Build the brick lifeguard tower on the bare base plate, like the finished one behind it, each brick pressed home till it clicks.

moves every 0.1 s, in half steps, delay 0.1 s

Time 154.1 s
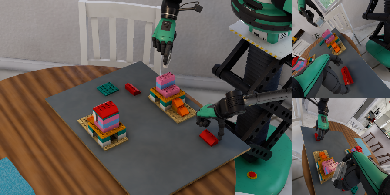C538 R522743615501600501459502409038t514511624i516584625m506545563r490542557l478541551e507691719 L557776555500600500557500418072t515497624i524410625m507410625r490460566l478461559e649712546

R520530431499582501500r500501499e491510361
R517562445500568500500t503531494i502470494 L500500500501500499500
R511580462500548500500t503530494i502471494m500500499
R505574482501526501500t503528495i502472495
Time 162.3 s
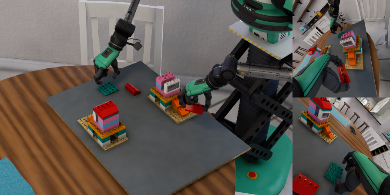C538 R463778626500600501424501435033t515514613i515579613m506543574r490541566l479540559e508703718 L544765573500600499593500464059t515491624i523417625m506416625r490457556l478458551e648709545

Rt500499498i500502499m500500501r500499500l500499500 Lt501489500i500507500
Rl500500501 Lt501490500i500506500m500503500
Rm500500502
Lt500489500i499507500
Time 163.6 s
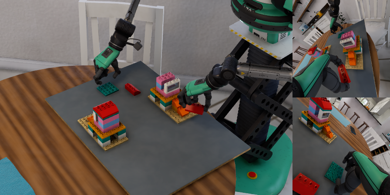C538 R463778626500600501423501436035t515513611i515581611m506543574r490540566l479539559e508703718 L544765573500600499593500464060t515491625i523417625m506416625r490457556l478458551e648709545

Lt501484499i499509499m500506499
Lt501486499i499508500m500505499
Lt501488500i499507500m500504500
Lt500489500m500503500
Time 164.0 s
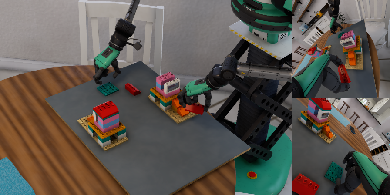C538 R463778626500600501423501436035t515513611i515581611m506543574r490540566l479539559e508703718 L544765573500600499593500464059t515491625i523417625m507416625r490457556l478458551e648709545

hold
Lt501487499i500509499m500505499
R501512501 L506498492t501482498i499511499m500507499
R501528501501498499500e499504490 L513498482
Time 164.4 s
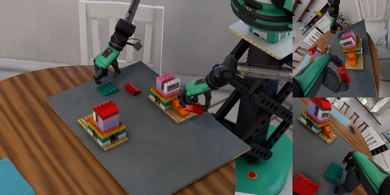C538 R463778626500600501423501436035t515513611i515581611m506543574r490540566l479539559e508703718 L544765573500600499593500464059t515491625i524417625m507416625r490457556l478458551e648709545

R501538501 L526500464t501483498i499510499
R500536497 L539500448501500499500t501486498i499508499m500505499
R500532500 L538500447t501488499m500504499
R500522500t500501498i500499498 L528498459t501490500i500506500m500503500
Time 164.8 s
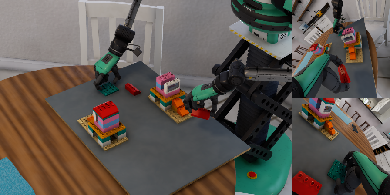C538 R463786626501600501424502435035t515513611i515581611m506543574r490540566l479539560e508705716 L551765564500600500593500464059t515491624i523417625m507416625r490457556l478458551e655707545

R501516501t501505496i501495496 L516498479t501492500i500505500m500502500
R501512501i501495497 Lr500500501
Rt501505498i501495499 L501500499t501491500i499506500l501500501
Rt500501500i500498500 Lt501489500i499507500m500504500
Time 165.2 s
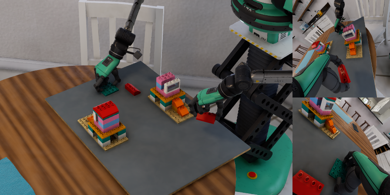C538 R463788626501600501424501436030t516516607i516579608m506543574r490540566l479539560e509706716 L553764561500600500593500464060t515491625i523417625m507416626r490457557l478458552e658706546

R500506500t500504499i501495499m500500498r500501499l500500498 Lm500504499
Rt500508499i501492498m500500497r500500497l501500497 Lt501487499i499509499m500505499r500500499l500500499
R501502501i501491499m500500497 Lt502484498i499510499m500506499
R501494501i501491498m500500497r500500497l501501497 Lt502483498
R501488499m500500497r500500497 Lt502485499i500509500
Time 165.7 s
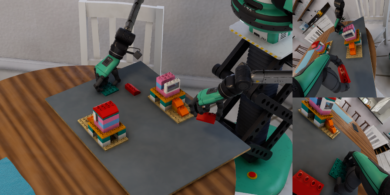C538 R463788626501600501424501436029t516516608i516578608m506543571r491540563l479539557e509706716 L553765561500600500593500464059t515491624i523417625m507416625r490457556l478458551e658706546

R501482499t500508498m500500497l500500498 Lt501487499i500508499m500504499
R503470500m500500497r500500497l500500498 Lt500490500i500507500m500503500
R507454499 Lt500491500i499506500
R527434491m500500497r500501497l500501498 Lt500492500m499502500
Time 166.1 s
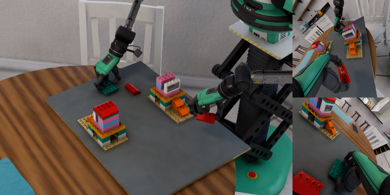C538 R464783626501600501424501436029t516516608i516578608m506543567r491540559l479540554e508704717 L553765561500600500593500464060t515491624i524417625m507416625r490457556l478458551e658706546

R554418484500502500500e497466514 Lt501490499i499507499m499503499
R583412473m500500497r499501498l500501498 Lt501485499i499509499m500505499
R602420468500504500500 Lt501484498m500506499
R617432465 Lt501486499m500505500
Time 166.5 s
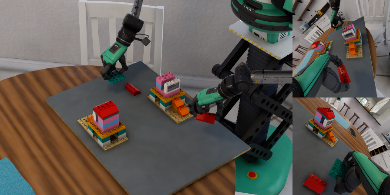C538 R476767622500600501423501436029t516516608i516578608m506543564r490541557l479541552e508698720 L553765561500600500593500464059t515491624i523417625m506416625r490457556l478458551e658706546

R622440463500502500500m500501499r500502499 Lt501488499i500507500m500504500
R627450461501502499500e492484457 Lt501490500m500503500
R628460460501504499500e493488440 Lt500491500i500506500
R625474463501504499500e494494433 Lt500492500m500503500
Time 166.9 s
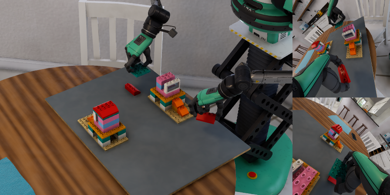C538 R500755615500600501421501438030t516516608i516578608m506544563r490543556l478541551e507696713 L553765561501600500593499464060t515491624i523417625m506416626r490457556l478458551e658706546

R617490465e498504429 Lt500490500
R584508475500502500500e501506441 Lt501488499i499507499m500504499
R545522487e502512465 Lt501486499i499508499m500505499
R517522495
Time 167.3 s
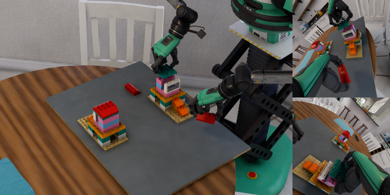C538 R521754608500600501420500440030t516516608i516578608m506544563r490543556l478541551e507697701 L553765561500600500593500464059t515491624i523417625m507416626r490457556l478458551e658706546

Lt501487499m500504499
Lt501489500i500507500
Lm500503500
Lt501490500
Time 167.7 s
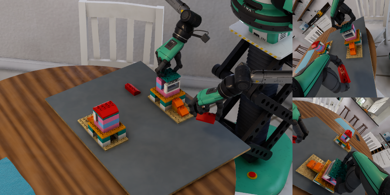C538 R522757608500600501420500440030t516516608i516578608m506544563r490543556l478541551e507698701 L553765561500600500593500464059t515491625i523417625m507416625r490457556l478458551e658706546

R499506501503500500500 Lt501487499i499508500m500504500
R499512501 Lt501484498i499510499m500506499
R499514501503500500500 Lt501483498
R500510500501500501500 Lt501485499i500509499
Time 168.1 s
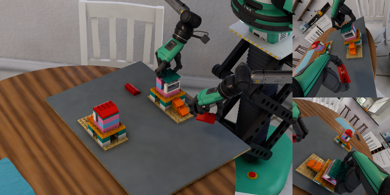C538 R522758608500600502420501440030t516516608i516578608m506544563r490543556l478541551e507699700 L553765561500600500593500464059t515490624i523417625m507416626r490457556l478458551e658706546

R500506500 Lt501487499i500508499m500504499
R501502499 Lt501490500i499507500m499503500
R503500500 Lt501491500i499506500
Lt501492500m500503500
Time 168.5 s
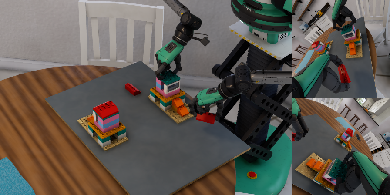C538 R522759608499600503420501440030t516516608i516578608m506544563r490543556l478541551e507699700 L553765561500600500593500464060t515491625i523417625m506416626r490457556l478458551e658706546

R503500503 Lt501490499
R500500503 Lt501486499i500509499m500505499
R497502503 Lt501485499m500506499
R496502501 Lt501487499m500505499
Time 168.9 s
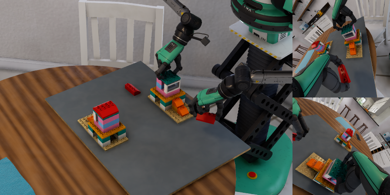C538 R522759608499600502420501440030t516516608i516578608m506544563r490543556l478541551e507699700 L553765561500600500593500464059t515491624i524417625m507416626r490457556l478458551e658706546

R497500500 Lt501488500i499507500m500504500
R497500497 Lt500490500i499506500m499503500
R499502499 Lt500491500
R500506500 Lt501489499i500508499m500504499
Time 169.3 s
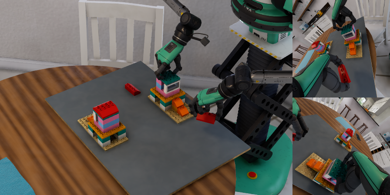C538 R521759608499600503420501440030t516516608i516578608m506544563r490543556l478541551e507699700 L553765561500600500593500464060t515491625i523417625m506416626r490457556l478458551e658706546

R501508501 Lt501485499i500509500m500506499
Lt501484498i499510499
Li499509499m500505499
Lt501486499i499508499
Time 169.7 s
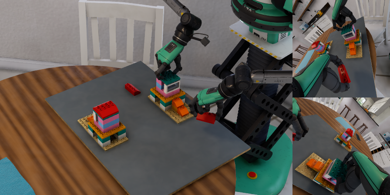C538 R522759608499600502420501440030t516516607i516578608m506544563r490543556l478541551e507699700 L553765561500600500593500464059t515491624i523417625m506416625r490457556l478458551e658706546

Rt501507499i501493499m500501500l500501500 Lt501490500i500506500m500503500
R500504500t500503500i500497500 Lt501492500i500505500m500502500
R500500500t500499500i500500501m500499500l500499500 Lt501492500l500500501
R500498500i500501502m500499500l500499500 Lt501491500i499506500r500500501
Rt499498501i499502504 Lt500489499i499507499m500504499
R501496501t499497502i499503505 Lt501487499i499508499
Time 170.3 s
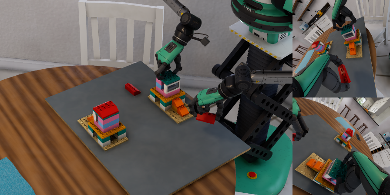C538 R521759608499600503420501440031t516515607i516578609m506544563r490543556l478541551e507699700 L553765561500600500593500464060t516491625i523417625m507416626r490457557l478458552e658706546

R501496501t500498501i500503503 Lt501486499m500505499r500499499l500500499
R499492501t500494508i500510511m500500503r500499502l501500501 Lt501488499i500507500m500504500
R497486500t500491513i501514514m500500506r500497503l501499505 Lt501489500m500503500
R499480501t498490513i501513511m500500506r500498506l500499504 Lt501490500i500506500
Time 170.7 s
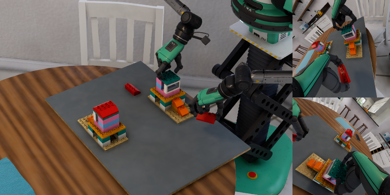C538 R522758608499600502420501440040t515510614i515586619m506544565r490542557l478541552e507698700 L553765561500600500593500464059t515491624i524417625m507416626r490457556l478458551e658706546

R500474500t502494508i500503504m500500506r500499504 Lt500491500
R500470497t501497503i499498500m500500505l501498503 Li499507500l501500500
R496468493499500501500t502499501m500500504r500500502 Lt501487499i499508500m499505499
R485478476494502506500t500499500r500500502l501499503e500488489 Lt501485499i499509500m499506499
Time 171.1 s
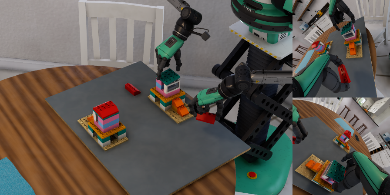C538 R521752608499600502420501440051t516502625i515592626m506544572r490540562l479539556e507696700 L553765561500600500593500464060t515491625i524417625m507416626r490457556l478458551e658706546

R471494458490502510500t499499500r500500502e503494475
R468506453488502511500t499500500m500500501r500500502 Lm500505499
R472512460490502510500r500500502l500501501 Lt501486499
R483514474493502507500r500500502 Lt501487499i500508499
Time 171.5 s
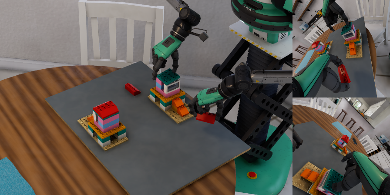C538 R516751600493600496419492441052t515501625i515592625m506544574r490540564l479538559e507696695 L553765561500600500593500464059t515491625i523417626m506416625r490457556l478458551e658706546

R493518490 Lm500504500
R500532500 Lt501488499
R501550501
R501552501t500501500 Lt501489499i499507499
